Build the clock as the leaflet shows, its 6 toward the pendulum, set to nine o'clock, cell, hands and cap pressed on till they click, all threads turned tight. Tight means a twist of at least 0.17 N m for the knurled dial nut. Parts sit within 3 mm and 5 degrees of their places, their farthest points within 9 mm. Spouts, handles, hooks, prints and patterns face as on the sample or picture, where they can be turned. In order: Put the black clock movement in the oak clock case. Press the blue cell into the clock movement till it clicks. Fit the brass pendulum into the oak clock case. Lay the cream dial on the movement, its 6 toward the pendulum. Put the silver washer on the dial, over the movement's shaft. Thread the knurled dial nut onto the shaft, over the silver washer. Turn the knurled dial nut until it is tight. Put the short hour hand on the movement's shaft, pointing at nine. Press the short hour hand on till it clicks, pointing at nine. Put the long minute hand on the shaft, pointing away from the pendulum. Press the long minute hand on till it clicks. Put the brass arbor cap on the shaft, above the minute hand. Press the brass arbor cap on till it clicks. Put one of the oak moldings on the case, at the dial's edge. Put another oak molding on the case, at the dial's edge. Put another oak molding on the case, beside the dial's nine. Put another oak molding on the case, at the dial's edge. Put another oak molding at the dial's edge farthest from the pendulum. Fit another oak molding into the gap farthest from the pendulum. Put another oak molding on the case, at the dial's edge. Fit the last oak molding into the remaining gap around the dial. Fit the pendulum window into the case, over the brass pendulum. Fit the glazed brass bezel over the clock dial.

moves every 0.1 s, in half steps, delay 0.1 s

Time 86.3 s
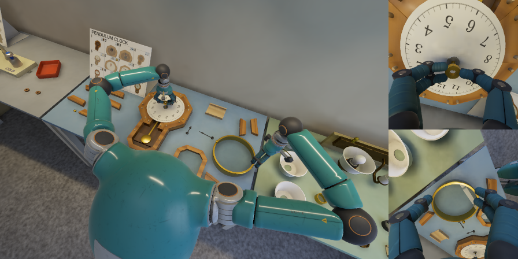C555 R589676336500600500418500442080t500451645i512548646m488548646e611624265 L472708437500600500400500504019t500519630i512483630m488483630e404653407

L500522500
L500522500
L500520500
L500512500
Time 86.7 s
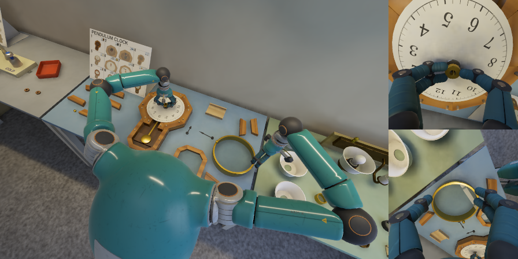C555 R589676336500600500418500442080t500451645i512548646m488548646e611624265 L472713437500600500400500504019t500519630i512483630m488483630e404655407

hold
hold
L500500502
L500496502
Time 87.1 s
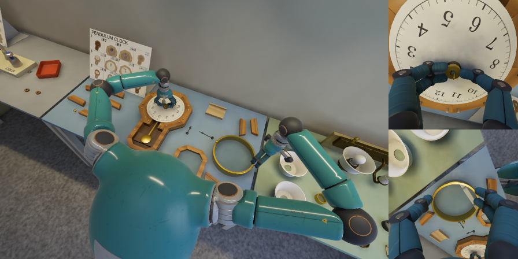C555 R589677336500600500418500442080t500451645i512548646m488548646e611624265 L472714437500600500400500504019t500519629i512483630m488483630e404656407

L500500500
L500506500
hold
hold
